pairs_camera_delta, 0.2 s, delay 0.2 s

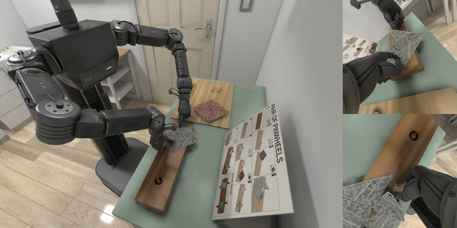R -23 140 751, 39 19 90, -36 93 -4, 8, tips 12 25 105, 13 54 105, 5 37 62, -8 34 56, -18 33 50. L 60 34 890, 6 77 64, 6 -64 76, 0, tips 27 -66 80, 24 -93 101, 5 -34 54, -8 -31 49, -18 -31 46. Base. Camera 1438, -6 -74 -67

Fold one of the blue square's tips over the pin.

R: position x=+13 y=-22 z=+9 rotation rx=+5.9 ry=+2.2 rz=-2.5 grip=+1 thumb thumb_x=+0 thumb_y=+0 thumb_z=+0 index index_x=+0 index_y=+0 index_z=+0 middle middle_x=+0 middle_y=+0 middle_z=+0 ring ring_x=+0 ring_y=+0 ring_z=+0 little little_x=+0 little_y=+0 little_z=+0 | L: position x=+0 y=+1 z=+2 rotation rx=+0.8 ry=+0.2 rz=+0.0 thumb thumb_x=+0 thumb_y=+0 thumb_z=+0 index index_x=+0 index_y=+5 index_z=+2 middle middle_x=+0 middle_y=+0 middle_z=+0 ring ring_x=+0 ring_y=+1 ring_z=+1 little little_x=+0 little_y=+0 little_z=+0 | base forward=+0 left=+0 turn_left=+0.0
